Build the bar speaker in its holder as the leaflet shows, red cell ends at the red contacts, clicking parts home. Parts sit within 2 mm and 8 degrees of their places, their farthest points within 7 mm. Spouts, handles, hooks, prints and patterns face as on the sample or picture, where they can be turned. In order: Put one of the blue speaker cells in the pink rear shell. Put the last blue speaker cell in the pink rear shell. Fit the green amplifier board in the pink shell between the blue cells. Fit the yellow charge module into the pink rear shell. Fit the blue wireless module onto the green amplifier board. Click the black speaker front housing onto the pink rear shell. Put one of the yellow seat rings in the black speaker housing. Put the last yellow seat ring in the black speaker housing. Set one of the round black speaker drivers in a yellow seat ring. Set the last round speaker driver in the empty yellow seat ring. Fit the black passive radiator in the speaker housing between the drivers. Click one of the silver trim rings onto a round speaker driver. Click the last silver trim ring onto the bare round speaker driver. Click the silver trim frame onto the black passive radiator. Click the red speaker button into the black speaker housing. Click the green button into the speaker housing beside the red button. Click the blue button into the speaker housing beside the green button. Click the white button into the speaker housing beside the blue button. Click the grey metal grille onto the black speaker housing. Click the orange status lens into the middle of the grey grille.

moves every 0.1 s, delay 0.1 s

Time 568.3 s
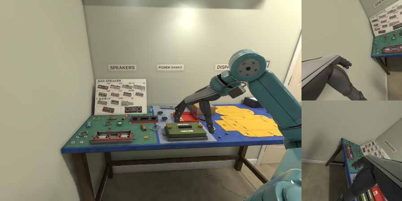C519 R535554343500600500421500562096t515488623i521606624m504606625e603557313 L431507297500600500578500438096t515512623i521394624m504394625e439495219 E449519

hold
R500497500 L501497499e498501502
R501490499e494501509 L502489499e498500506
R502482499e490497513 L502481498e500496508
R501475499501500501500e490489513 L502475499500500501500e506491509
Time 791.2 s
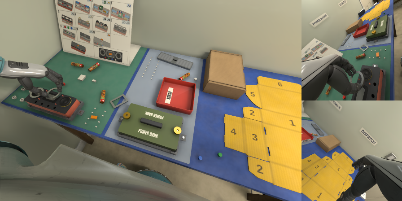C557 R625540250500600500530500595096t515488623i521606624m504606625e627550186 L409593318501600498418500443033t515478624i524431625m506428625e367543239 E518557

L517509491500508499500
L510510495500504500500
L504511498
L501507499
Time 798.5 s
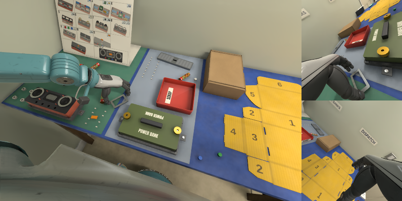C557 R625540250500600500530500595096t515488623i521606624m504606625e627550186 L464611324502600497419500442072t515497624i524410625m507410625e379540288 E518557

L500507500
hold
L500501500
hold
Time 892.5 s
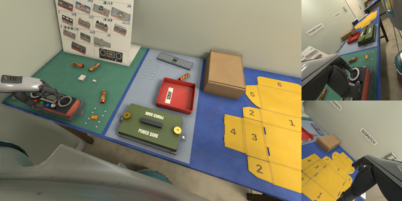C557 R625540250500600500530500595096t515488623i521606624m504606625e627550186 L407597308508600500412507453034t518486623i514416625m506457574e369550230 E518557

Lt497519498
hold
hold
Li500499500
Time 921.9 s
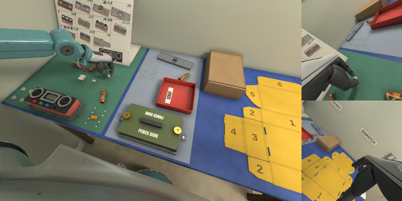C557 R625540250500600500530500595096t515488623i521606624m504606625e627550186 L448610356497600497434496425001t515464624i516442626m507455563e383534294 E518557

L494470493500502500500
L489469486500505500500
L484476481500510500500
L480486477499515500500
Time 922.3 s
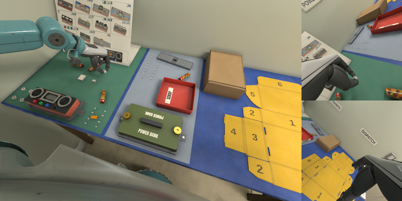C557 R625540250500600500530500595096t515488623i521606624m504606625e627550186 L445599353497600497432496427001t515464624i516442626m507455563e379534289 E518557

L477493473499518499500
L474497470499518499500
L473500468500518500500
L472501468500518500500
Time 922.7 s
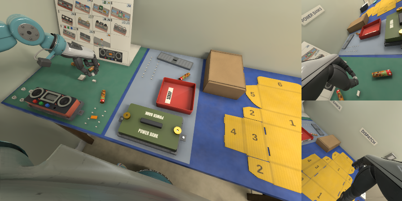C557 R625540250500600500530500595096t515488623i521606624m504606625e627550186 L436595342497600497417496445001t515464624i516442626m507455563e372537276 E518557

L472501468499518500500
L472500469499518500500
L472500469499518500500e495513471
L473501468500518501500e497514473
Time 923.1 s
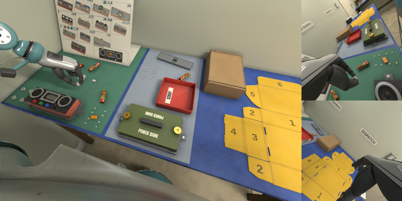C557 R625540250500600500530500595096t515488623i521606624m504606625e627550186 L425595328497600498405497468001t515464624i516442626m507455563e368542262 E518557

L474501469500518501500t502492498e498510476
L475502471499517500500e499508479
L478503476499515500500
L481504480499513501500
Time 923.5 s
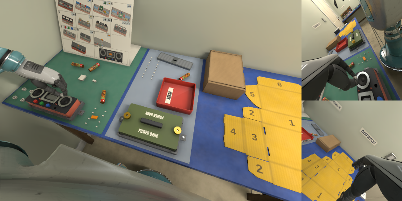C557 R625540250500600500530500595096t515488623i521606624m504606625e627550186 L414596315497600499400497493001t516464624i516442626m507455563e367547251 E518557

L485507484499509501500
L489509488499506500500
L494511493
L497510497500501501500
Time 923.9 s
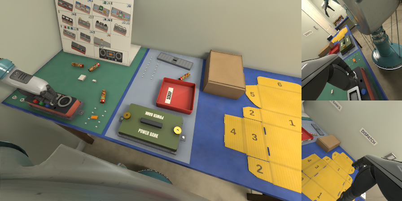C557 R625540250500600500530500595096t515488623i521606624m504606625e627550186 L407598308497600499400497508001t516464624i516441626m507455563e367549246 E518557

L499507499
hold
hold
hold
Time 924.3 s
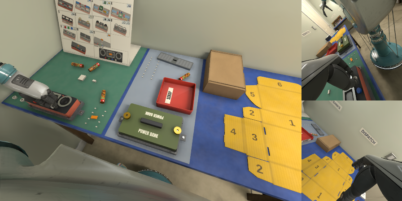C557 R625540250500600500530500595096t515488623i521606624m504606625e627550186 L407601307496600499400496509001t516464624i516441626m507455563e367548245 E518557

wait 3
L500500501
L500501501
L501502501
L500502500
L500502500
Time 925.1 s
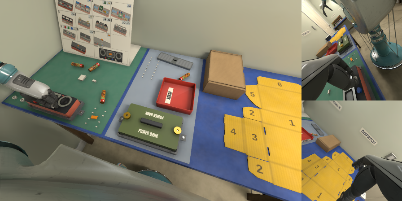C557 R625540250500600500530500595096t515488623i521606624m504606625e627550186 L407601308496600499400496509001t516464624i516441626m507455563e367548246 E518557

L500502500
L500502500
L500502500
hold
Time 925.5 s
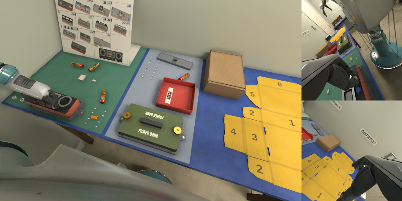C557 R625540250500600500530500595096t515488623i521606624m504606625e627550186 L407602308496600499400496509001t516464624i516442626m507455563e367548246 E518557

hold
L500502500
hold
hold
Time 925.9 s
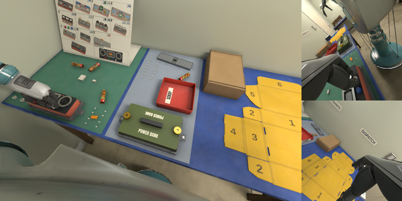C557 R625540250500600500530500595096t515488623i521606624m504606625e627550186 L407602308496600499400496508001t516465625i516442626m507455563e367548246 E518557

L500501500t500496499i500504499
Lt500499500i500499500
Lt500501500
L500500500t500501500i500498500
L500497500t500502500i499497500
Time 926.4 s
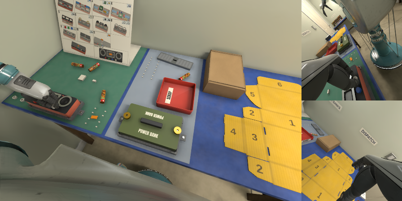C557 R625540250500600500530500595096t515488623i521606624m504606625e627550186 L407602308496600499400496508003t516466625i516441625m507455563e367548246 E518557

L500494500t500502500i499497500
L500492500
L500491500m500501505e501504500
Li500499500m500501504e501505500
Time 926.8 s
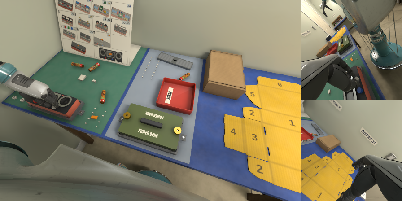C557 R625540250500600500530500595096t515488623i521606624m504606625e627550186 L407600308496600499400496508006t516468625i515438626m507455563e367548246 E518557

L500498500t499500500m499501508
hold
hold
Lm500500502
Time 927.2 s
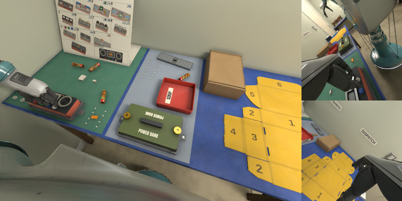C557 R625540250500600500530500595096t515488623i521606624m504606625e627550186 L407599308496600499400496509006t515469625i515437626m506457570e367550246 E518557

L500501499500500499500t500493500i501506500m500500503
L500502499501500499500
L500502500501500499500t500493500i500506500
L500501500t500493499i500506500
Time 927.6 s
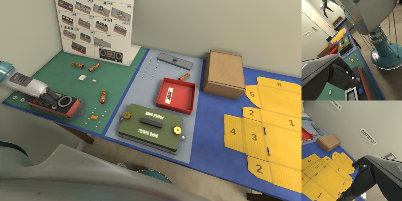C557 R625540250500600500530500595096t515488623i521606624m504606625e627550186 L407599307497600500400497509000t515464625i516441626m506457574e368550245 E518557

L500500500t500494499i501506500
Lt500497499
Lt500494499i501506498m500500499
Lt500489497i501510496m500500497
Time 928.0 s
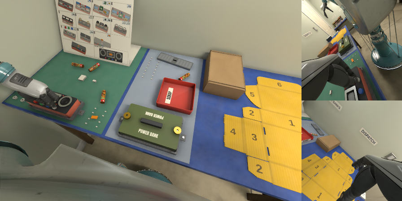C557 R625540250500600500530500595096t515488623i521606624m504606625e627550186 L407600307498600500400498509000t515459624i517446626m506457574e368550245 E518557

L500502500t500494498i500505498
L500504500m500500497
L500504500m500500497
L500504500i501504499
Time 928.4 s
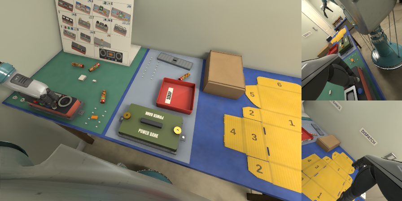C557 R625540250500600500530500595096t515488623i521606624m504606625e627550186 L407600307498600500400498509000t515458624i516447626m506457571e368550245 E518557

Lt501496499m500499498
Lt501494498i501506498
Lt501490497i501510496m500500498
Lt502488496i502512495m500500497
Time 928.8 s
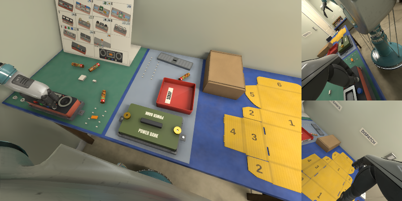C557 R625540250500600500530500595096t515488623i521606624m504606625e627550186 L407601308498600500400498509000t515458624i517447626m506456568e367550245 E518557

Lt501488496i502511496
L500502500m500500497
L500504500m500499497
L500505500500500501500
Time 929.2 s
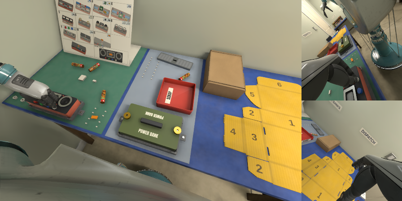C557 R625540250500600500530500595096t515488623i521606624m504606625e627550186 L407601308498600500400498509000t515457624i517447626m506456565e368550245 E518557

L500507500
L500508500
L499510499
L499512499499500501500
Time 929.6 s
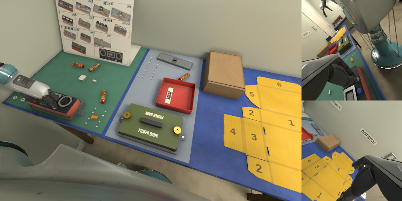C557 R625541250500600500530500595096t515488623i521606624m504606625e627550186 L407601308497600501400497509000t514457624i517448626m506455563e367550246 E518557

L499513500
L499513500
hold
hold
L500506500500500500500
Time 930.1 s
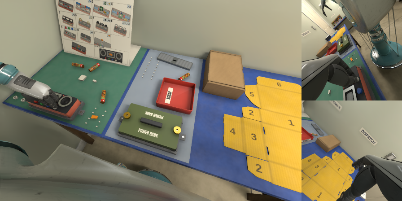C557 R625541250500600500530500595096t515488623i521606624m504606625e627550187 L407602308496600501400496509000t514457624i517448626m506455563e367550246 E518557

L500499500
L500493500
L500489500
L500486500
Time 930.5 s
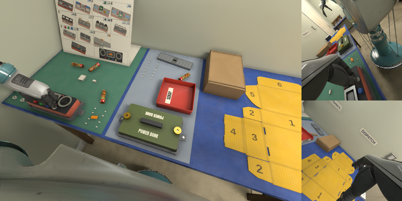C557 R625540250500600500530500595096t515488623i521606624m504606625e627550186 L407600308496600501400496508000t514457624i517447626m506455563e367549245 E518557

L500486500
L500491500
hold
L500499500
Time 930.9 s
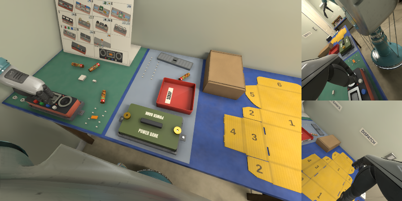C557 R625540250500600500530500595096t515488623i521606624m504606625e627550186 L407595308496600501400496509000t514457624i517447626m506455563e367549245 E518557

hold
Lt501496499i500504499m500500499
Lt501498499i500501500m500500499
Lt500511502i500487503m500504509
Lt499531503i501469503m499494540
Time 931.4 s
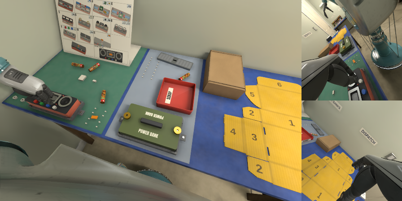C557 R625540250500600500530500595096t515488623i521606624m504606625e627550186 L407595308496600501400496509000t514458624i516446626m506455562e367549245 E518557

Lt501539502i505456499m499461559
Lt501542498i505463497m500443551
Lt501529496i505477496m501448524
Lt500519496i504488497m501472504
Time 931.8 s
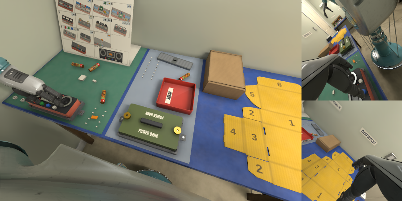C557 R625540250500600500530500595096t515488623i521606624m504606625e627550186 L407595308496600501400496509076t515500626i521401626m506416625e367549245 E518557

Lt500508498i503495499m501485500
Lm500492500
Lm500495500
L501494500500499500500t500495501i500505501m500508499
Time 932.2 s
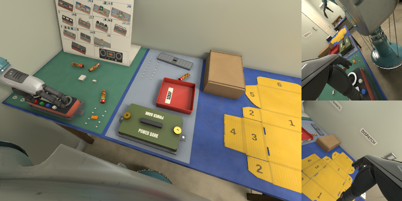C557 R625540250500600500530500595096t515488623i521606624m504606625e627550186 L407595308496600501400496509096t515512623i524394624m506395626e367549245 E518557

L501483501500496500500t500490501i500511501m500511499
L508473505500493500500t500485501i500515501m500511500e500501504
L519468512500490499500t500487500i500512500m500511500e500498514
L532473521500488499500t500488500i500510500m500511500e500491525
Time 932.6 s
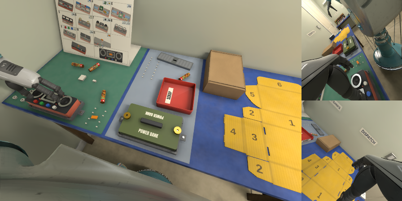C557 R625540250500600500530500595096t515488623i521606624m504606625e627550186 L409587309496600501400496501078t515500624i524408626m506405625e367548246 E518557

L542484527500487499500t500497500i500502500m500504500e501488532
L547494530500488499500t500497500i500501500m500501500
L549499532500489500500t500498500i500501500m500501500
L550501532500489500500t500492500i500504500m500504500
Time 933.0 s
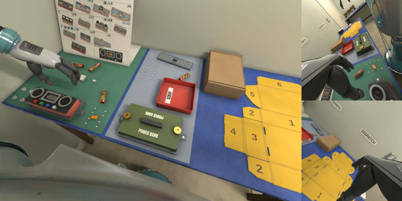C557 R625540250500600500530500595096t515488623i521606624m504606625e627550186 L427581321497600499401497484065t515493624i524413626m506412625e368544258 E518557

L550501532501489499500t500498500i500502500m500502500
L549501531501489499500t500497500i500502500m500502500
L548501531500489499500t500502500
L546501530500489499500
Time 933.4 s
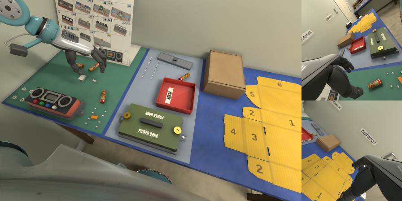C557 R625540250500600500530500595096t515488623i521606624m504606625e627550186 L447581334497600499405497468058t515489624i524416625m506415625e373535278 E518557

L541501527501490499500
L535501523501492499500e522486530
L528501519501494500500
L522500515501495500500
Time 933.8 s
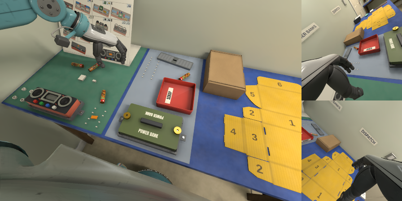C557 R625540250500600500530500595096t515488623i521606624m504606625e627550186 L464581344498600498410497456059t515490624i524416625m506416625e383529294 E518557

L516501510501496500500
L509500507
L504500503500499499500
hold
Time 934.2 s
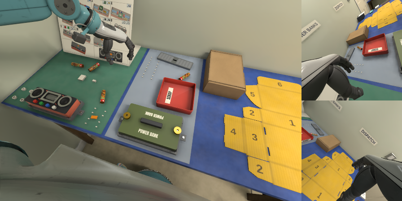C557 R625540250500600500530500595096t515488623i521606624m504606625e627550186 L470580349498600499412497452059t515490624i524416625m506416625e389526300 E518557

hold
hold
R500503500e501505503 L500503500e500511500
R500510501e502515511 L500511501e499532504
R501519502e503525514 L500520501e499549505
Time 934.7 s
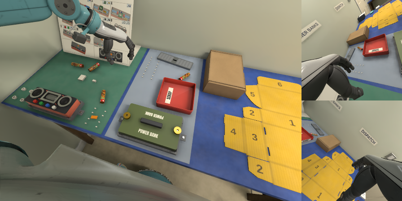C557 R625540250500600500530500595096t515488623i521606624m504606625e627550186 L470580349499600499412498452059t515490624i524416625m506416625e389528300 E518557

R501524502499500500500e502527509 L500525501e499554505
R500523500e501523504 L500522500e500551505
R499516499500500500500e501517501 L499515500500500500500e501544504
R499507498 L499506499e502531502
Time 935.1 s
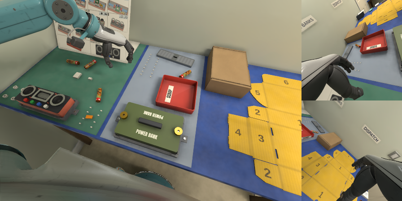C557 R624541247500600499530501595096t515488623i521606624m504606625e627552186 L469582345498600498412498452059t515490624i524416625m506416625e387540298 E518557

Le503517501
L500498499501500500500
L500500500
hold
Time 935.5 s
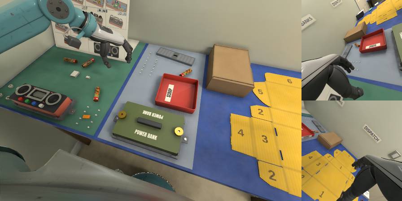C557 R623540245500600500530500595096t515488623i521606624m504606625e627552185 L468580344498600499412498452059t515490624i524416625m506416625e387546298 E518557

hold
L510500507500497500500
L522500514500494500500
L534501521499492499500
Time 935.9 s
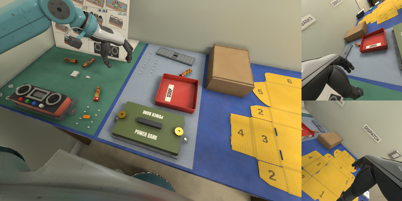C557 R623540245500600500530500595096t515488623i521606624m504606625e627552185 L469580345498600499413498450059t515490624i524416625m506416625e389547299 E518557

L541500527500489499500
L546500530500487499500
L549500531500487499500
L549500532500487499500
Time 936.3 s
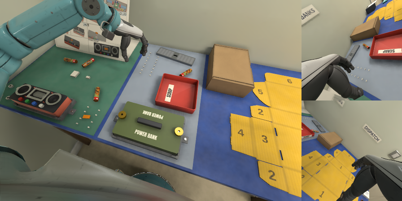C557 R623540245500600500530500595096t515488623i521606624m504606625e627552185 L485580355499600498422498438059t515490624i524416625m506416625e404550310 E518557

L549500532501487499500
L549500532501486499500
L550500532501486499500e558491512
L549501532501486499500e561488507
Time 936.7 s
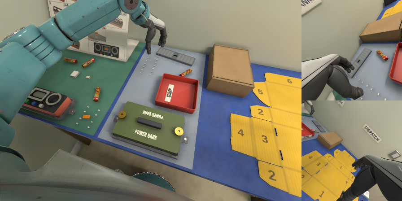C557 R623540245500600500530500595096t515488623i521606624m504606625e627552185 L506581369501600497435498424059t515490624i524416625m506416625e427550319 E518557

L547504531501487499500
L540512526501489499500
L530522520501491499500
L518526513
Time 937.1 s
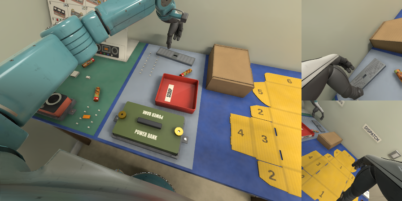C557 R623540245500600500530500595096t515488623i521606624m504606625e626552185 L525583381502600497450498414059t515490624i524416625m506416625e453546320 E518557

L508527506501498500500
L502522503
L501516501
L500508500
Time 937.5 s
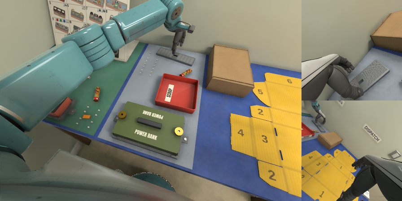C557 R623540245500600500530500595096t515488623i521606624m504606625e626552185 L530593385503600497454499411059t515490624i524416625m506416625e462549318 E518557

hold
hold
hold
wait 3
L500505501
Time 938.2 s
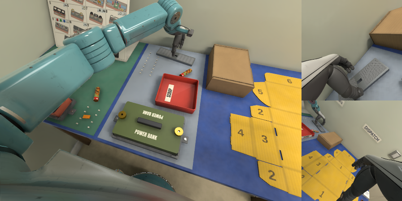C557 R623540245500600500530500595096t515488623i521606624m504606625e626552185 L530595385503600498454499411059t515490624i524416625m506416625e461550317 E518557

L500509501
L501512501
L501511500
L500509500
